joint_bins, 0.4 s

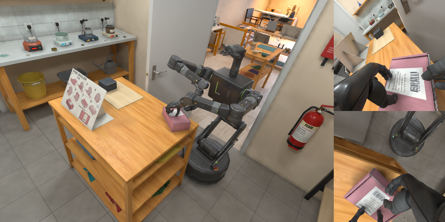R joints 116 29 -102 134 78 -85 -65, 399 -101 958, 87 -13 -47, -45 11 -88, 16, tips 15 31 124, 23 62 125, 6 62 125, -10 40 66, -21 40 60. L joints 101 11 -93 79 99 -51 -6, 514 -115 940, 1 -2 -100, -30 95 -2, 47, tips 15 -16 124, 24 -78 125, 6 -78 125, -10 -40 66, -21 -39 60. Torso joints 231. Base. Camera 1343 647 1807, -56 -56 -60, -76 64 11

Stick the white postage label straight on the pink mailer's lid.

135 134 134 128 138 126 120 43 128 128 128 128 128 128 128 128 128 128 128 128 128 128 128 128 128 128 128 128 128 128 130 128 127 128 127 129 128 128 128 128 128 128 128 128 128 128 128 128 128 128
